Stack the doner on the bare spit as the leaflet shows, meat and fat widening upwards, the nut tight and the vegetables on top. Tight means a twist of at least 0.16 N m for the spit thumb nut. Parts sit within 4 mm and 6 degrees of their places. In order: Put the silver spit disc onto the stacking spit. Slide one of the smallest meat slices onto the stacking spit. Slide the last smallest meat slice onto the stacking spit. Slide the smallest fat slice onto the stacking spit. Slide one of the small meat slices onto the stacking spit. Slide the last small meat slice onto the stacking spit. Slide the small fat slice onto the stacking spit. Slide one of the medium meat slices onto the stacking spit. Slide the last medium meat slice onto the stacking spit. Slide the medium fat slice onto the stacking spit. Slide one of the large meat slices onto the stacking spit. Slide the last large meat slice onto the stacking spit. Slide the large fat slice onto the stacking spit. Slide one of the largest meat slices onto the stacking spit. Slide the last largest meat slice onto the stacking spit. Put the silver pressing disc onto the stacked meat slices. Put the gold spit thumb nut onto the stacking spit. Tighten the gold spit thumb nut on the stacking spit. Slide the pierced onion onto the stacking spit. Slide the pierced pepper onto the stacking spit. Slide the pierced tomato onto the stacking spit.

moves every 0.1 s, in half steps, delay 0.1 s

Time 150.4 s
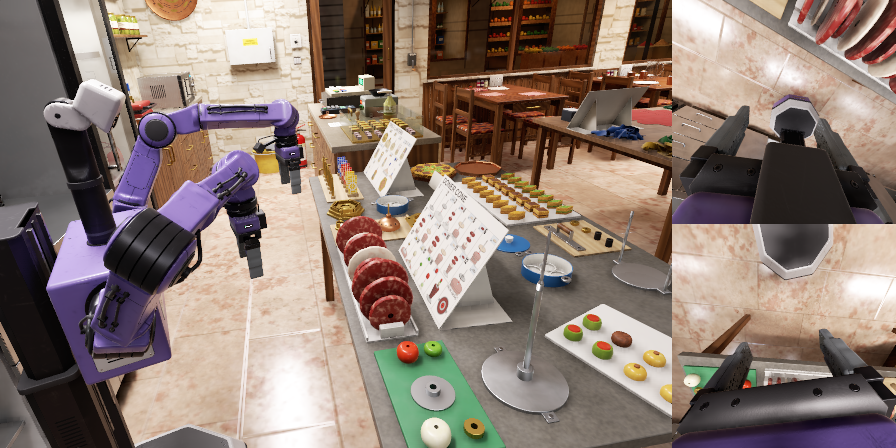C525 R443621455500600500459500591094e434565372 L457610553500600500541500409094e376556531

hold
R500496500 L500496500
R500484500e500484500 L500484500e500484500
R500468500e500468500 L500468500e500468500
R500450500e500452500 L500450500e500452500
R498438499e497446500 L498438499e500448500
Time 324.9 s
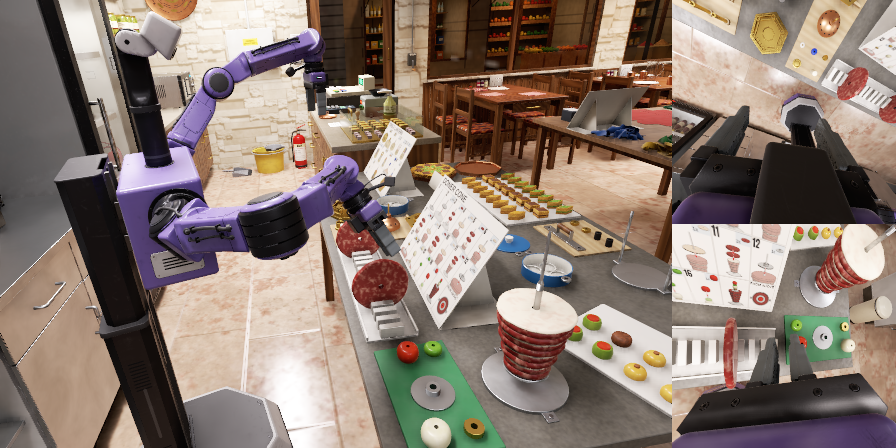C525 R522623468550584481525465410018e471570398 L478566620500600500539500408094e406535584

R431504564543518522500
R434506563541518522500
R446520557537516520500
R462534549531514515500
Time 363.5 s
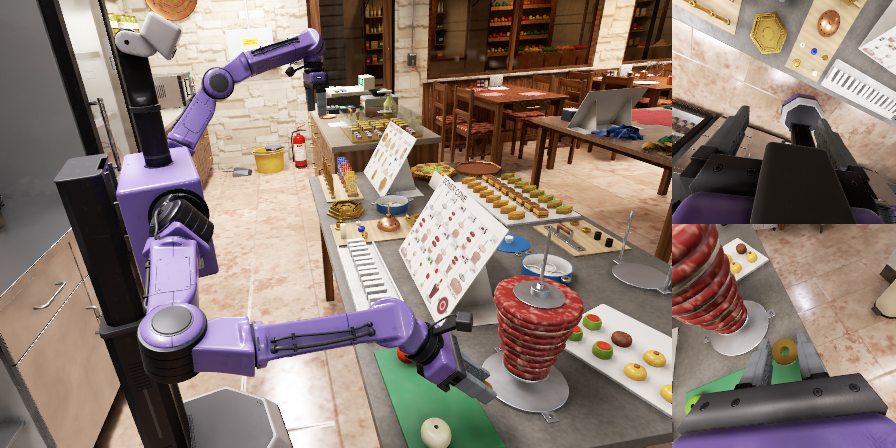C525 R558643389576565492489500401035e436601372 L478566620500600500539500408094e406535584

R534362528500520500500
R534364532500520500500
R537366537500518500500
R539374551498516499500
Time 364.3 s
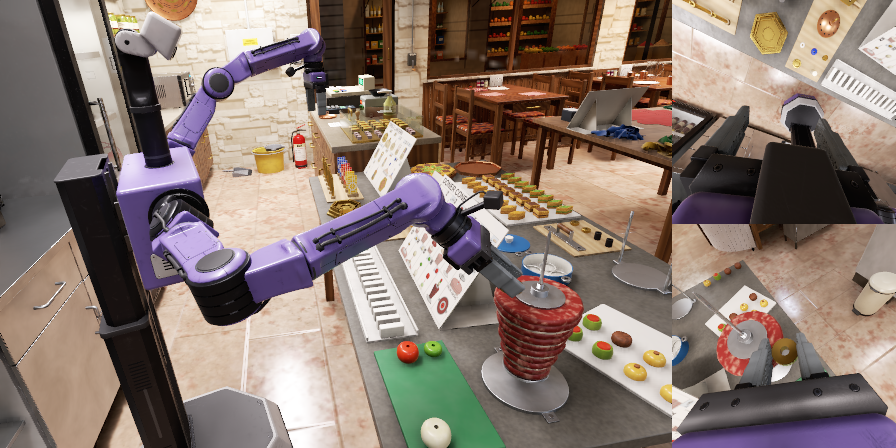C525 R570603403572565477470500405035e455582381 L478566620500600500539500408094e406535584

R548414583498510499500
R538432567498508499500
R525452548501506498500
R512474524
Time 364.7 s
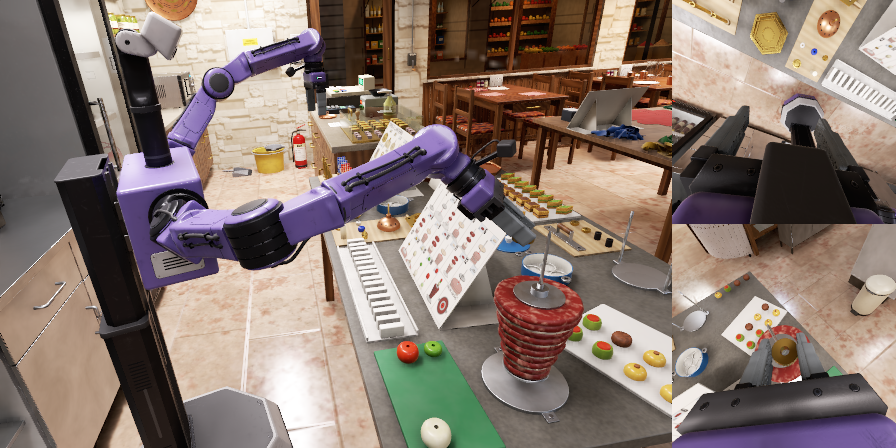C525 R579588417571565472464500407035e467569394 L478566620500600500539500408094e406535584

R506488509
hold
hold
hold
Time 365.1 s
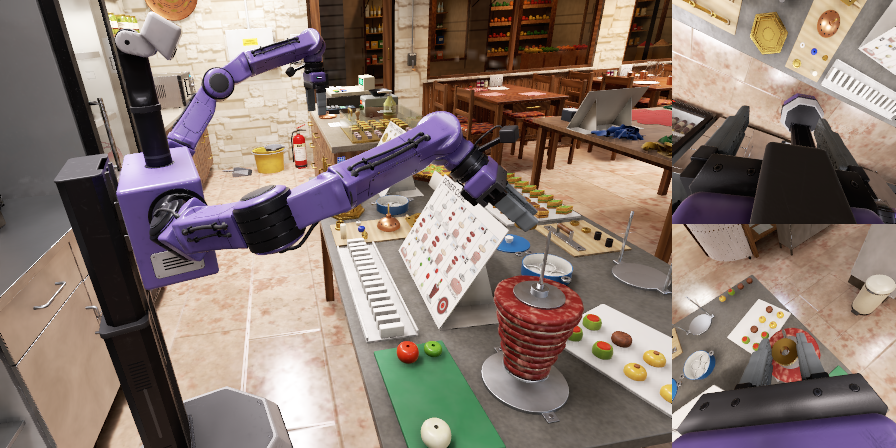C525 R580585420571565472463500407035e469567397 L478566620500600500538500408094e406535584

hold
hold
hold
R509492494
R522486491
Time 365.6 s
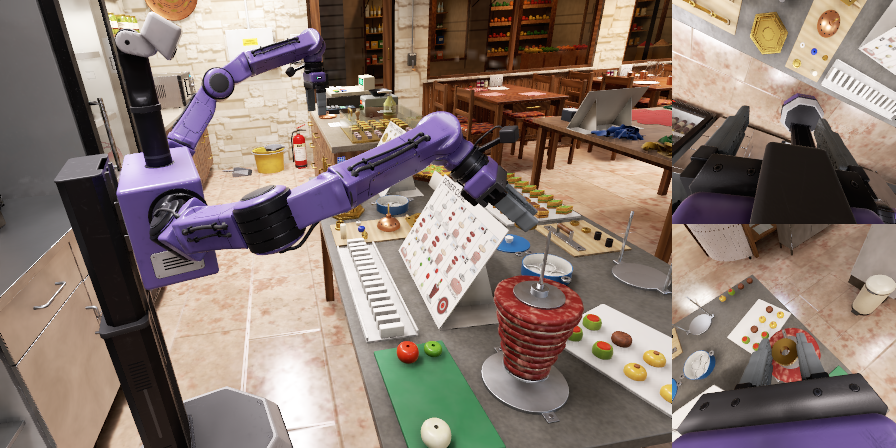C525 R580585420571564472463500407035e469567397 L478566620500600500539500408094e406535584

R539484484
R549490481
R545498483
R530506490
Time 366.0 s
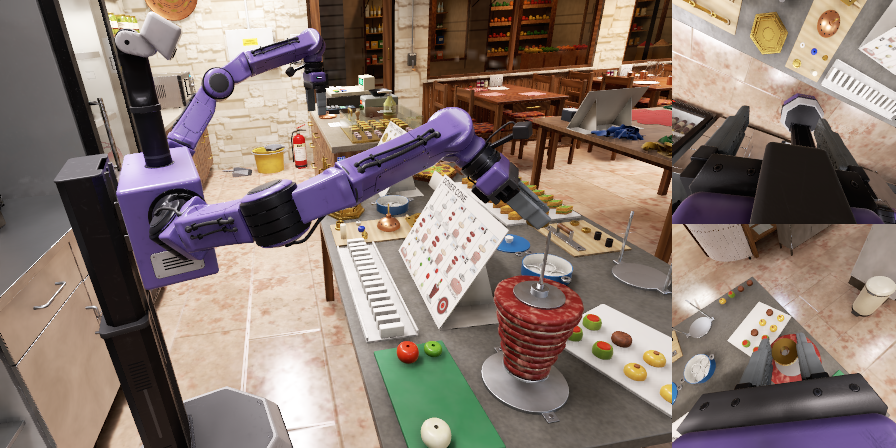C525 R586583418571565472463500407035e472566401 L478566620500600500539500408094e406535584

R514512495
R502518497
R498522499498498499500
R500530500500496500500
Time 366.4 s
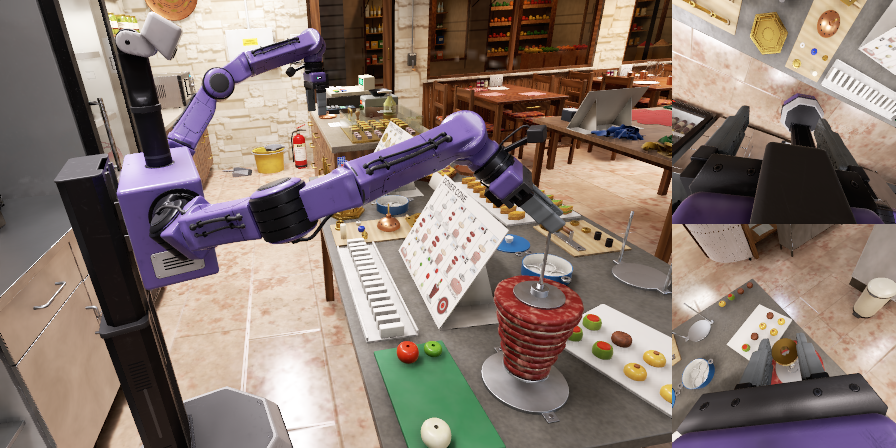C525 R590585416571564472463500407035e474567404 L478566620500600500539500408094e406535584

R502536501500486500500
R500546503500476500500
R500556503500464500500
R499564502500456500500
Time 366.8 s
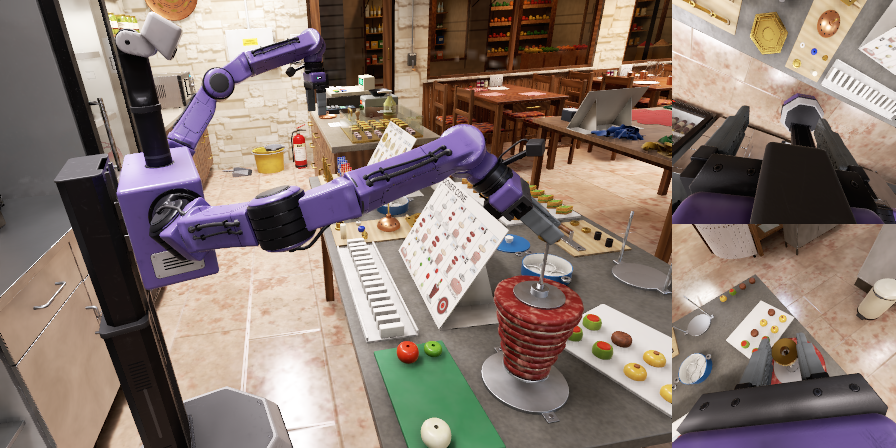C525 R590591417573564476469500405035e472570401 L478566620500600500539500408094e406535584

R500568503500454500500
R500568503500454500500
R499560504501460498500
R498550503501468498500
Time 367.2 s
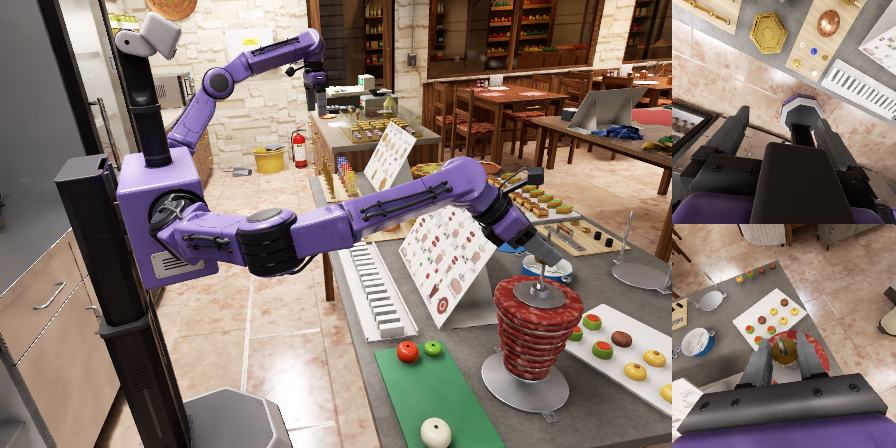C525 R590602417576565495494500400035e469576394 L478566620500600500539500408094e406535584

R496542502501480498500
R497536500500490500500
R499530502
R500522500500502500500
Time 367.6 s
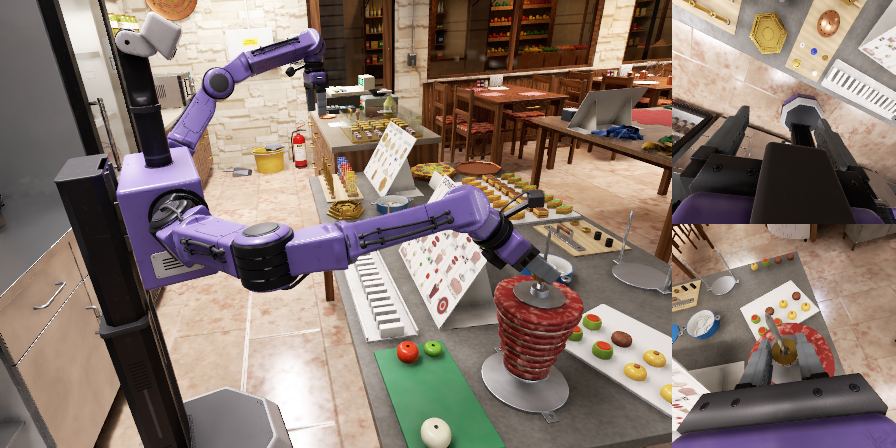C525 R590611417576564507509500400035e467580391 L478566620500600500539500408094e406535584

R500512500500514500500
R500506497500528500500
R500506497499538502500
R500506497500542503500
